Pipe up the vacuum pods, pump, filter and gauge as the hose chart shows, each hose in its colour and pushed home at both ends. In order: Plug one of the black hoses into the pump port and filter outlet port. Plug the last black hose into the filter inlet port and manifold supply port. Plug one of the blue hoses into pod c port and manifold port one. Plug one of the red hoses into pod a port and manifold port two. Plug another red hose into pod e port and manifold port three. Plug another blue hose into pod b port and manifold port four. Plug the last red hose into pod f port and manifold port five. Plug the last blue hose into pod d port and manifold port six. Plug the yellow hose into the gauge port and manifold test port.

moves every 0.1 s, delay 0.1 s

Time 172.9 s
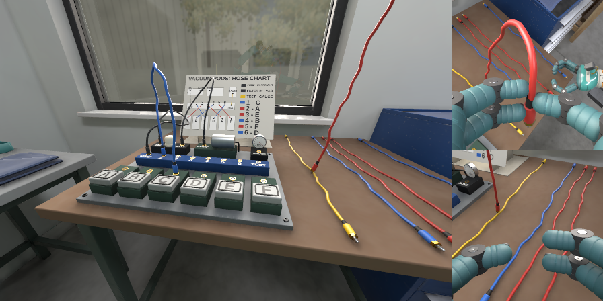C523 R607522309466545583593502537025t500478630i512521630m488520630e637493187 L559448322566572521547482414003t500513630i512494633m488491630e461443283 E500523

R466533528507497510500
R465533528508497510500
R466531527507498510500
R468529528506498509500
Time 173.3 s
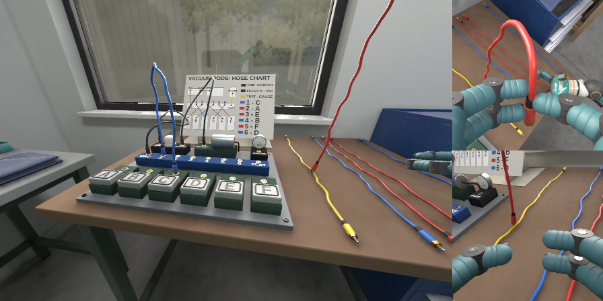C523 R592536321457530585590512541025t500478630i512521630m488520630e630514198 L559448322566572521547482414003t500513630i512494633m488491630e461443283 E500523

R470525530505498507500
R472520531503498505500
R477515529502499503500
R486508518
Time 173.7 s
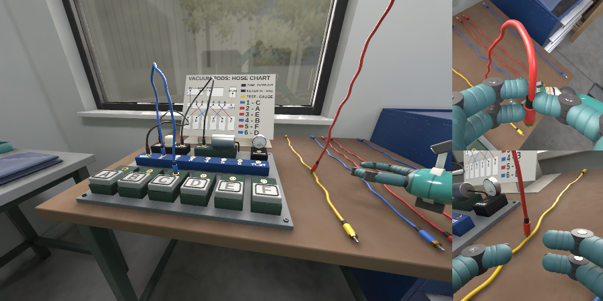C523 R579547334452518586587519545025t500478630i512521630m488520630e615533210 L559448322566572521547482414003t500513630i512494633m488491630e461443283 E500523

R495503506
hold
hold
hold
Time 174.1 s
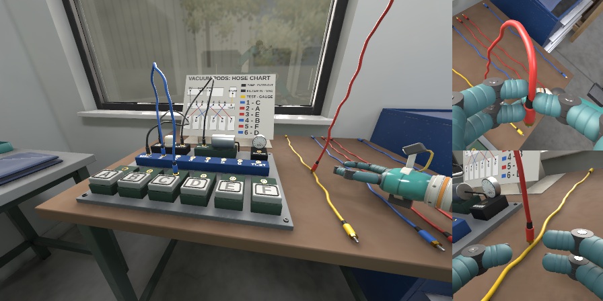C523 R576549339452517586587519545025t500478630i512521630m488520630e611535214 L559448322566572521547482414003t500513630i512494633m488491630e461443283 E500523

hold
R495502511499501499500
R490504521
R488504524499501499500
